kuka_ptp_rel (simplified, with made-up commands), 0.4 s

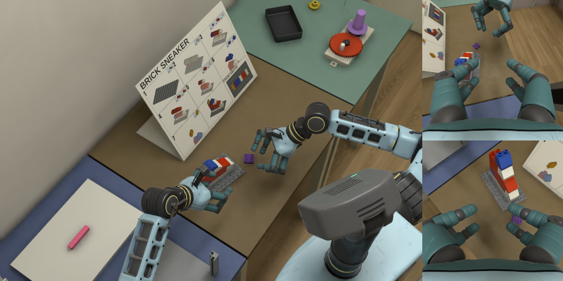R joints 13 62 -23 116 85 -58 55, 467 -193 112, 32 61 -73, 88 -47 0, 44, tips 19 -30 114, 19 30 115, -19 31 116, -19 -31 115. L joints 49 38 -53 111 -92 63 -123, 443 -18 193, 3 -77 -63, -100 -4 0, 46, tips 19 31 132, 19 -31 131, -19 -33 132, -19 33 131. Torso joints 723. Base. Camera -96 421 1446, 44 -35 -83, -64 -77 -2

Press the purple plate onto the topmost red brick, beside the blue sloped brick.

R: PTP_REL {A1 5.17, A2 -3.92, A3 -4.47, A4 2.67, A5 -17.92, A6 -6.73, A7 24.88}
R: GRIP(30.7)
R: SET_thumb({thumb_x 0.0, thumb_y 1.6, thumb_z -1.7})
R: SET_index({index_x 0.0, index_y -1.7, index_z -2.5})
R: SET_middle({middle_x 0.0, middle_y -2.0, middle_z -2.3})
R: SET_ring({ring_x 0.0, ring_y 1.5, ring_z -2.5})
L: PTP_REL {A1 -11.99, A2 18.36, A3 8.15, A4 17.03, A5 8.78, A6 -7.40, A7 -3.93}
L: GRIP(44.3)
L: SET_thumb({thumb_x 0.0, thumb_y -1.2, thumb_z -0.2})
L: SET_middle({middle_x 0.0, middle_y 0.9, middle_z 0.2})
L: SET_ring({ring_x 0.0, ring_y -1.1, ring_z -0.3})
